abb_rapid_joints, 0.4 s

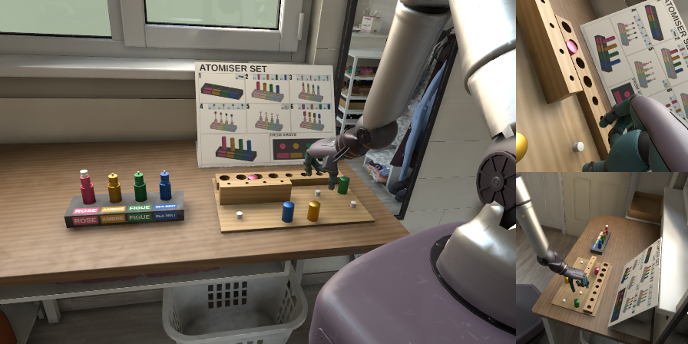R joints 26 51 -2 110 -35 -30 -8, 552 -193 60, 19 -28 -94, 96 25 12, 36, tips 15 14 127, 16 83 128, 5 46 96, -10 40 66, -21 39 59. Torso joints 678. Camera -31 339 479, 76 -45 -47, -48 -87 7
MoveAbsJ [25.7,50.6,-2.0,109.7,-34.8,-30.5,-8.3], vmax, fine, tool0;
g_MoveTo 35.9;
Set_thumb [15.0,13.8,126.6];
Set_index [16.1,82.8,127.9];
Set_middle [5.2,46.5,96.0];
Set_ring [-9.8,40.3,66.0];
Set_little [-21.1,38.8,59.3];
Set_torso [678.1];

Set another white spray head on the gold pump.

g_MoveTo 96.0;
Set_thumb [15.0,-12.2,122.6];
Set_index [23.5,106.2,124.8];
Set_middle [6.7,106.5,125.3];
Set_ring [-9.9,40.4,65.9];
Set_little [-20.7,38.8,59.3];
